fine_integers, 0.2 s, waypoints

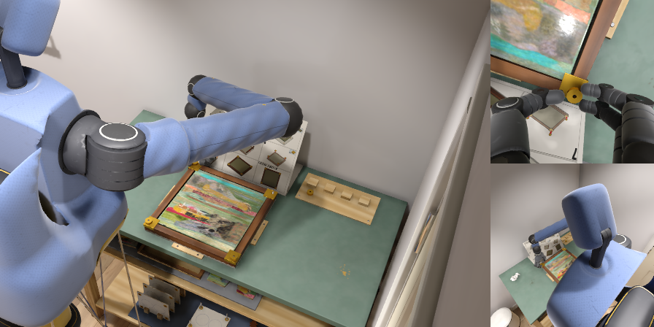R 711 -82 45, 0 0 -100, -29 96 0, 24, tips 0 -24 159, 15 23 160, -15 22 160. Base. Camera -646 -861 1571, 66 28 -70, 43 -90 5
71110,-8241,4469,4642,-31021,14,2394,0,-2395,15881,1517,2264,16017,-1517,2235,16002,0,0,0

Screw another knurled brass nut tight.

71285,-8121,4531,11374,-29229,10,2423,0,-2384,15882,1517,2276,16008,-1517,2245,15994,-1,-5,2
